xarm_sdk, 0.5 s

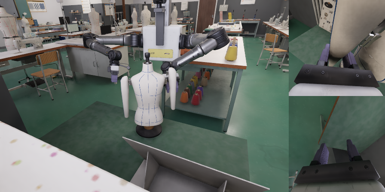R 444 -261 214, 28 -2 -96, 82 52 23, 53. L 606 179 265, 89 30 -34, 31 -95 -3, 37. Base. Camera 1426 279 647, -85 -27 -46, -29 96 -3
right.set_servo_cartesian([443.8, -261.1, 213.6, 166.5, 9.1, 120.1])
right.set_gripper_position(481)
left.set_servo_cartesian([605.8, 179.5, 264.7, -174.4, -69.9, 12.9])
left.set_gripper_position(338)
base.move(0.0, 0.0, 0.0)

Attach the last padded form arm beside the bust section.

right.set_servo_cartesian([443.7, -260.7, 213.6, 166.4, 9.0, 120.2])
left.set_servo_cartesian([618.8, 179.3, 262.3, -174.9, -69.9, 13.2])
left.set_gripper_position(1)
